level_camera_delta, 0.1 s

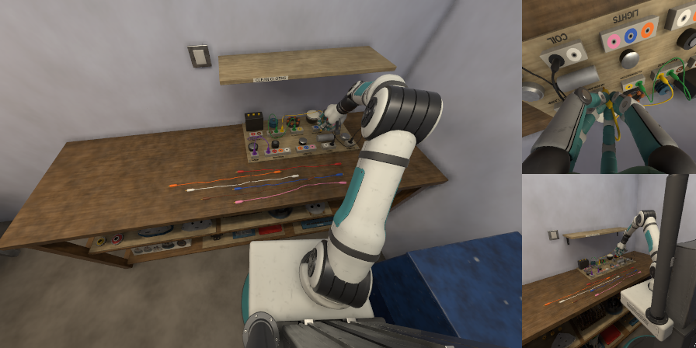R 320 590 726, -23 90 36, -46 -43 78, 7, tips 0 -12 145, 11 -2 151, 6 9 145, -6 8 146, -10 -3 149. Base. Camera 724, 0 81 58, 100 0 0

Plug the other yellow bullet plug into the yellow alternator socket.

R460511533504507504493t500510494i473507483m491487490r510486489l524508484 B500500500
